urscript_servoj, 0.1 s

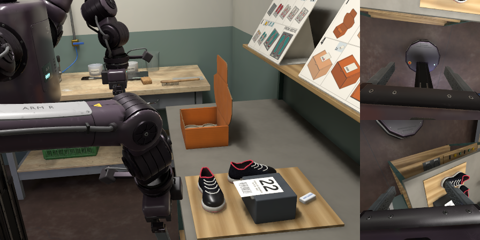R joints 20 86 -32 116 -61 11 126, 398 -297 1002, 13 44 -89, 12 88 46, 110. L joints 148 17 -126 137 -41 28 -156, 301 63 1118, 0 0 -100, 0 -100 0, 110. Torso joints 834. Base. Camera 383 -906 1449, 8 93 -37, 99 -11 -5
servoj([0.3406, 1.5056, -0.5651, 2.0258, -1.0678, 0.1957, 2.1974]) # right
rq_move(0) # right
servoj([2.5776, 0.3013, -2.1948, 2.3932, -0.7183, 0.4886, -2.7149]) # left
rq_move(0) # left
set_torso([0.834])
set_base([0.000, 0.000, 0.0000])

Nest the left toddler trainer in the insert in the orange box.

servoj([0.5571, 1.3509, -0.7712, 1.9945, -1.0853, 0.1551, 2.0966]) # right
servoj([2.5770, 0.3020, -2.1971, 2.3942, -0.7179, 0.4870, -2.7163]) # left
set_base([0.000, 0.000, 0.0001])
